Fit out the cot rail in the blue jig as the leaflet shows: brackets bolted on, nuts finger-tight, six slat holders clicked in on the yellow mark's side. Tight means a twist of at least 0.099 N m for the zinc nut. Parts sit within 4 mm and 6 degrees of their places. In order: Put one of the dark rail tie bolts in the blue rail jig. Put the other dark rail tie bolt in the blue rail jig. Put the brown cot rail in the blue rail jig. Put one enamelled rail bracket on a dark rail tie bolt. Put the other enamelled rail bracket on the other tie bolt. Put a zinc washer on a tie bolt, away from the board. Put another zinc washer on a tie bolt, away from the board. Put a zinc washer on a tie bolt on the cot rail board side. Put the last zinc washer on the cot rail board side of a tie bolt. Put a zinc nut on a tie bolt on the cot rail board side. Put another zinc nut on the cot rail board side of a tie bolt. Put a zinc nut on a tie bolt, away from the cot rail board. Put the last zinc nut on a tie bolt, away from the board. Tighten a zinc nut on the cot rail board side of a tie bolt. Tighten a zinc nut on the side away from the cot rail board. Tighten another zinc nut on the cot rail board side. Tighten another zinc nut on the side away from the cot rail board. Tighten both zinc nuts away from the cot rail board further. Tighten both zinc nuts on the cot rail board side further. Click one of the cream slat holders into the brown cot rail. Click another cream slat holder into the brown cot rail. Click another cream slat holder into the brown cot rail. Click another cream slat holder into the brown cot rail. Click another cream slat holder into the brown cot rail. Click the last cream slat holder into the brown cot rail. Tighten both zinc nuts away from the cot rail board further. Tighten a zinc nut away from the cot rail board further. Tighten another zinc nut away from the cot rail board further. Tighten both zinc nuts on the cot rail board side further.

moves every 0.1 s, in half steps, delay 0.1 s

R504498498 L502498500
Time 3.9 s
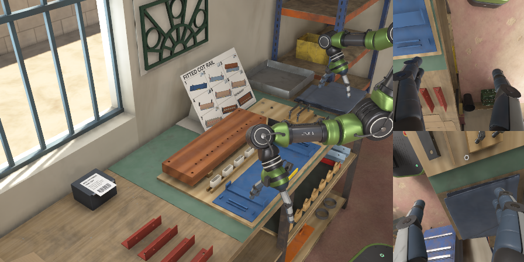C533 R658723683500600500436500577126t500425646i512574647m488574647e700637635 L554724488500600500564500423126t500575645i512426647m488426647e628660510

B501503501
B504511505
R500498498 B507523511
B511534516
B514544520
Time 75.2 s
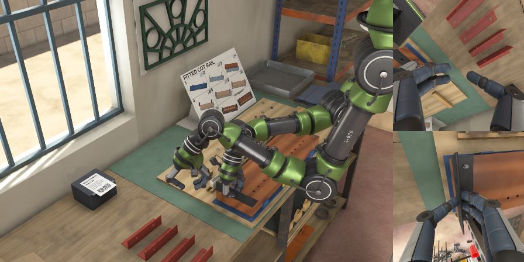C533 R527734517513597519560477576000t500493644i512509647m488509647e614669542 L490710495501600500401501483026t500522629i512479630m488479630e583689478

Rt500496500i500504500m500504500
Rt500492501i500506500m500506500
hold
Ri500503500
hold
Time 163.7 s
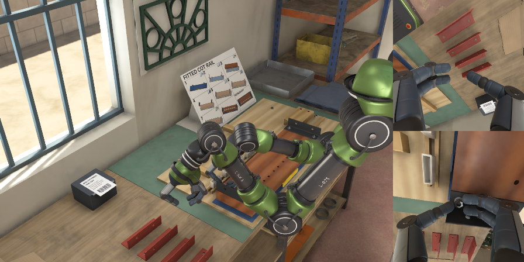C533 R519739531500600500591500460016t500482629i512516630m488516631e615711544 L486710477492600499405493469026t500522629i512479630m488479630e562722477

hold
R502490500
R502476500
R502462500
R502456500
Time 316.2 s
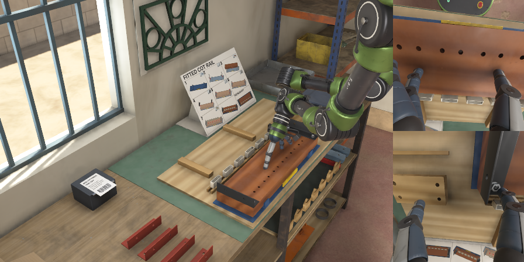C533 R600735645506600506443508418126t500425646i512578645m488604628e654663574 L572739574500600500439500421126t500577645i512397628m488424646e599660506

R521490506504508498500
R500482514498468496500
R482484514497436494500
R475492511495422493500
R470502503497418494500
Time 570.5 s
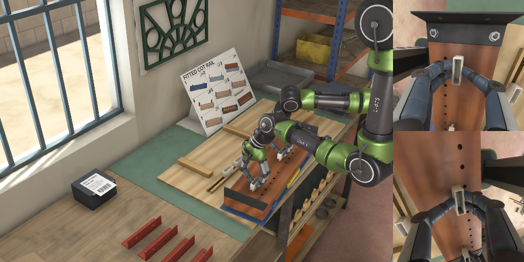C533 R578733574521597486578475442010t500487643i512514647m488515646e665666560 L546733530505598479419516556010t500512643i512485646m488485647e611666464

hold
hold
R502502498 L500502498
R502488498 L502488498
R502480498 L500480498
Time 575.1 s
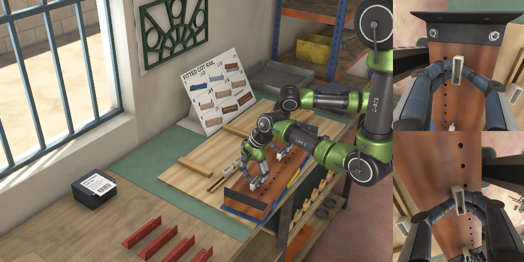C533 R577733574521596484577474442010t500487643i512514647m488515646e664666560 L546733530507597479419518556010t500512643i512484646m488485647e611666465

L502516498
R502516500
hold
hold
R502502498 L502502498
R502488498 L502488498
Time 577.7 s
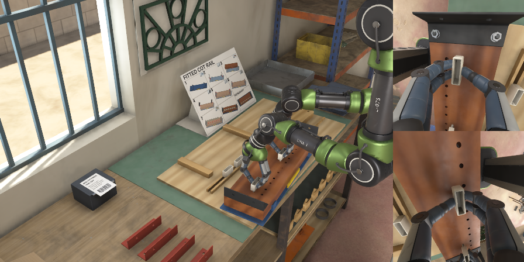C533 R578733574520597484578475443010t500488643i512515647m488515646e665666560 L547733529505597478419517556010t500512642i512484646m488485647e611666465

hold
hold
R502502498 L502502498
R502488498 L502488498
R502480498 L500480498
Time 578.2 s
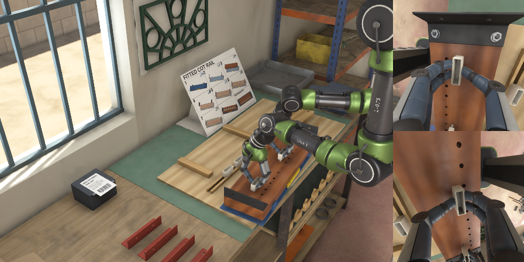C533 R578733574520597484578475443010t500488643i512515647m488515647e665666560 L547733529505597478419517556010t500512642i512484646m488485647e611666465

R502474500 L500474500
L502480498
R506488499
hold
hold
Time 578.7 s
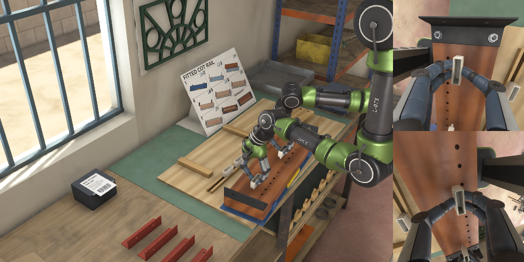C533 R578730574520597484578474443010t500487643i512515647m488515647e666666560 L547730529506597478419518556010t500512642i512484646m488485647e611666464

hold
hold
hold
R517502488498496502500 L515500492500498500500
R533506480498492504500 L530500483500496500500
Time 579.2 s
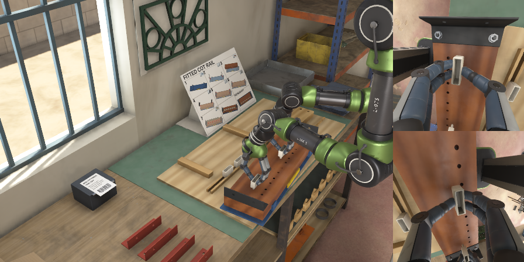C533 R578730574520597484578474443010t500487643i512515647m488515647e666666560 L547730529506597478419518556010t500512642i512484646m488485647e611666464

R532506482498492504500 L539502478500494498500
R521504488 L539502478500494498500
L528502485
hold
hold
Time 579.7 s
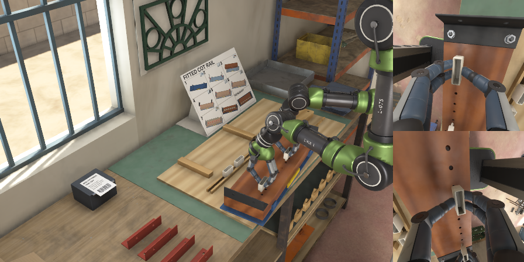C533 R583731571519597483581475446010t500487643i512515647m488515647e671666559 L553730526507597478417518553010t500512642i512484646m488485647e614665459

hold
hold
hold
R504502498 L502502498500498502500
R504506498 L500506498502498502500
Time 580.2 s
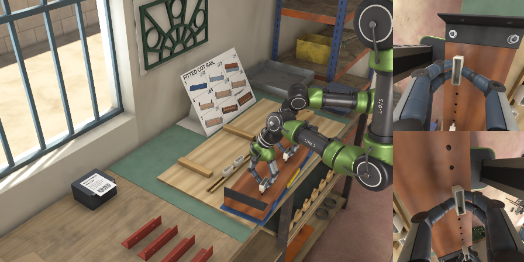C533 R582731571519597483580475446010t500487643i512515647m488515647e671666559 L553730526508597478417519553010t500512642i512484646m488485647e614665459

R504510498 L500508498
R502510498 L500510498
R502512498 L500512498
R502512498 L502514498
R502516498 L502514498
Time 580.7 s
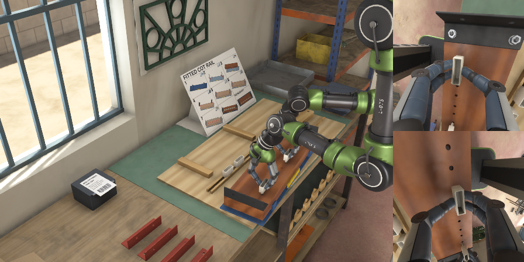C533 R583733571519597483580475446010t500487643i512515647m488515647e672666559 L553732525507597479416518552010t500512642i512484646m488485647e615665459

R502516500 L502514498
hold
L500508498
R502506498
hold
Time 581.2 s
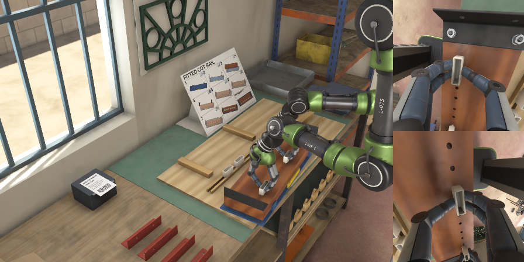C533 R583735571519597483581475446010t500487643i512515647m488515647e671666559 L553734525507597479417517552010t500512642i512484646m488485647e615665459

hold
R504510498 L500508500
R504514498 L500514500
R504520498 L500518498
R504524498 L500522498
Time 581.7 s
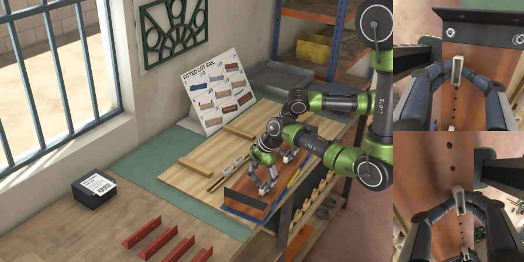C533 R583735571519597483581475446010t500488643i512515647m488515647e671666559 L553735525507597479417517552010t500512642i512484646m488485647e614665459

R504526498 L500524498
R502528498 L500526498
hold
R504520498 L500518498
R504512498 L500510498
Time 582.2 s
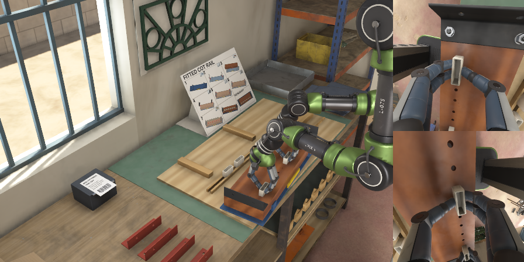C533 R582737571518597484581476446010t500488642i512515647m488516647e670666559 L553736525507598479416517552010t500511642i512484646m488485647e614665460

R504504498 L500502498
R504500498 L500498498
R504496498 L500494498
R504496498
hold
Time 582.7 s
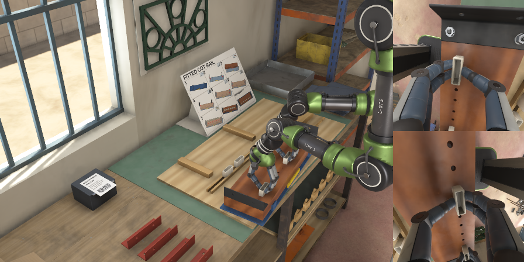C533 R582736571519597483580475446010t500488643i512515647m488515647e671666559 L553736525507597479417518552010t500512642i512484646m488485647e614665459

hold
Rt500521489i500480491m500480491 Lt500479489i500520491m500522490
Rt500507497i500493498m500493498 Lt500493497i500507498m500508497
Rt500499500i500501500m500501500 Lt500501500i500499500m500499500
Rt500498500i500502500m500502500 L500496498t500502500i500498500m500498500
Rt500498500i500503500m500503500 Lt500503500i500497500m500497500
Rt500497500i500504500m500504500 Lt500503500i500497500m500496500
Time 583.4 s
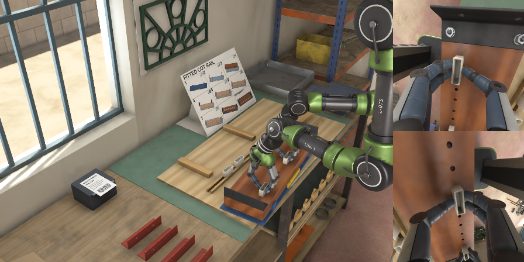C533 R583736571519597483580475446015t500484643i512516647m488517647e671666559 L553736525507597479416517552015t500514643i512482647m488482648e614665459

Lt500503500i500497500
Lt500503501m500496500
Rt500499500i500503499m500502499 Lt500503502m500498499
Rt500498501 Lt500504502
Rt500497502m500501500
Rt500497502 Lt500503501
R502496500t500497501 L502496500
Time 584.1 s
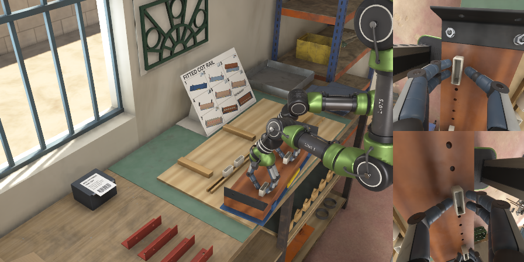C533 R583736571519597483580475446024t500480645i512522646m488522647e671666559 L553736525507597479416517552025t500521645i512479647m488478647e614665459

R498482502 L500482502
R495464506 L499464506
R493452507 L499452510
R493452507 L499452510
R495466506 L499466508
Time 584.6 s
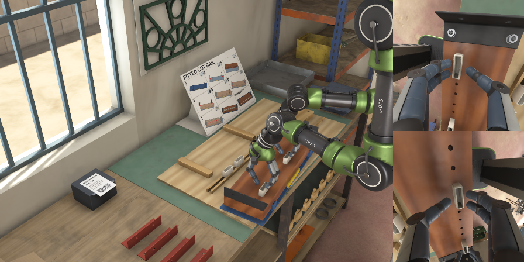C533 R582730572519597483580475446027t500478645i512522646m488522647e671666559 L553730526507598479416517552026t500522645i512479647m488478647e614665459

hold
hold
hold
hold
R489506529504502502500 L486504521504500500500
R473514563507504507500 L469510543508502503500
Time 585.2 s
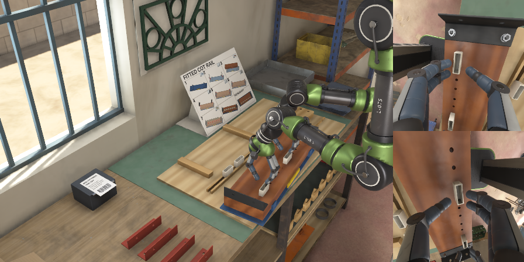C533 R581727573519597483580475446027t500478645i512522646m488522647e670666559 L553727527507597479416517552026t500522645i512479647m488478647e614665460

R452522601511504511500 L448516573512504503500
R442528624513506512500 L435522591516506504500
R436530638515506514500 L428524603518508504500
R438530638515506514500 L424526606517508506500
R446526621513504513500 L426524604519508506500
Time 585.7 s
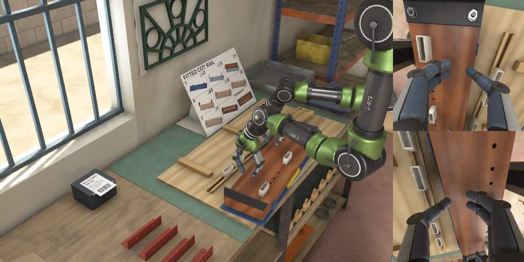C533 R570733595511599490580485442027t500478645i512522646m488522647e661665563 L540731544505599488418511556026t500522645i512479647m488478647e606666471

R457520598511504511500 L430522599519508506500
R473512561 L440518584517506506500
R489504529 L452514567513504506500
L471508541
hold
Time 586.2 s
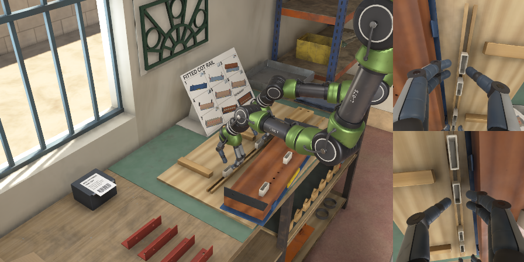C533 R562736612506600495579492439027t500478645i512522646m488522647e651663569 L526736563501600499421501561026t500522645i512479647m488478647e594665486

R502498498502500500500
hold
hold
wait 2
R500498498
R500498498
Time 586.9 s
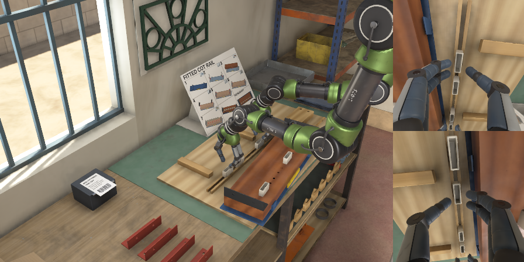C533 R562736612506600496579493439027t500478645i512522646m488522647e651663569 L525736565500600500421500561026t500522645i512479647m488478647e593664488

hold
R500498498
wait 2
R500520500500502500500 L502520500500502500500
R500542500 L502542502500504500500
R502554498 L502556502
R502550498500502502500 L500552502
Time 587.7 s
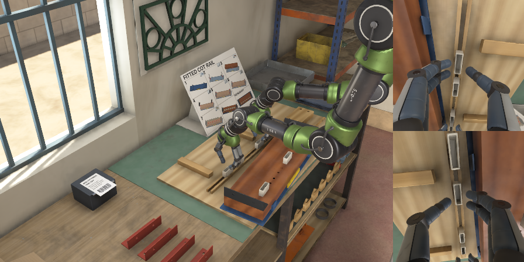C533 R562739612506600496579493439027t500478645i512522646m488522647e650663569 L525739565500600500421500562026t500522645i512479647m488478647e592664488

R502534498 L500534500
L502514498502500500500
hold
hold
hold
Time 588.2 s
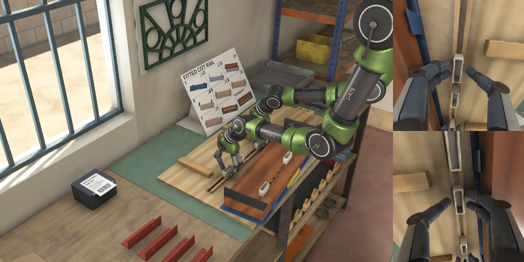C533 R562746612505600495578493438027t500478645i512522646m488522647e648662570 L525746565500600500422500562026t500522645i512479647m488478647e591663490

hold
Rt500504500i500496500m500494499 L500500500t500495500i500506500m500506500
hold
Rm500494500 Lt500495500i500506500
Rt500504500i500496500m500495500 Lt500495500i500506500m500506500
